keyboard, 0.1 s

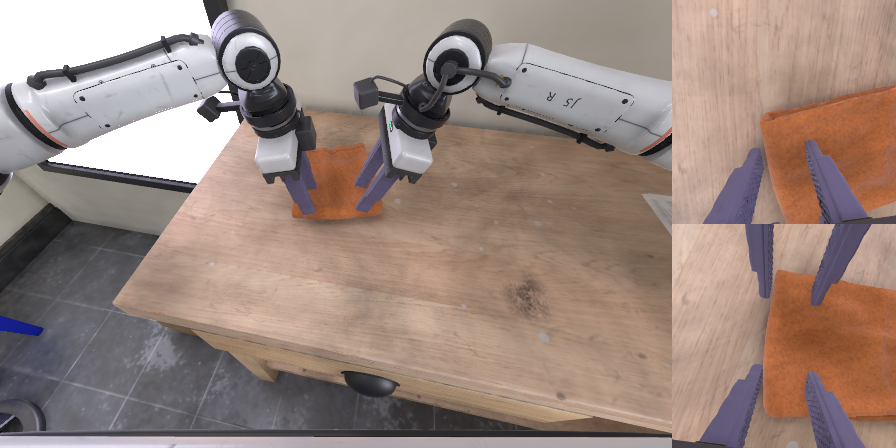R 50 375 365, -32 94 11, 0 -12 99, 45. L -51 376 360, 18 98 12, 0 -12 99, 45. Base. Head 0 52. Camera 590, 0 79 62, 100 0 0

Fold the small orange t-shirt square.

R> f2 L> f2
